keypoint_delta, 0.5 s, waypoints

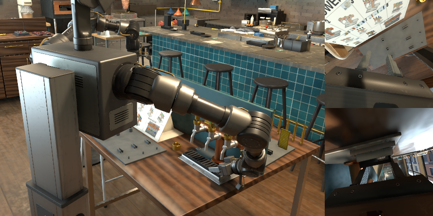R 265 775 1266, -53 47 71, -80 0 -60, 56. L -152 505 1727, 0 100 0, -10 0 -99, 44. Base. Camera 817, 1 36 93, 100 -2 0

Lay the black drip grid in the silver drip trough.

R500500501516502510484502486 L500500500 B500500500
